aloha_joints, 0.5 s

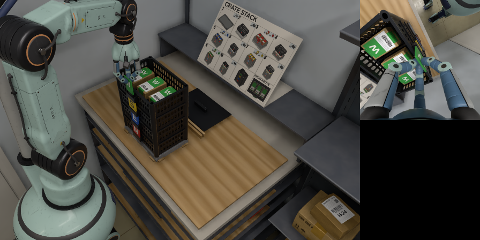R joints -23 -8 112 -2 74 -98, 309 125 370, -4 -1 -100, -52 86 1, 1, tips 0 -8 146, 10 5 147, -6 2 146. Torso joints 312. Base. Camera -105 -704 1091, 43 55 -71, 79 -61 0
[-0.400, -0.143, 1.960, -0.031, 1.285, -1.706, 0.01, 0.000, -0.008, 0.146, 0.010, 0.005, 0.147, -0.006, 0.002, 0.146, 0.312, 0.000, 0.000, 0.000]

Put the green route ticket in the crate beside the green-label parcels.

[-0.391, -0.101, 1.951, -0.022, 1.282, -1.707, 0.00, 0.000, 0.000, 0.142, -0.003, -0.003, 0.139, 0.006, -0.002, 0.139, 0.312, 0.000, 0.000, 0.000]
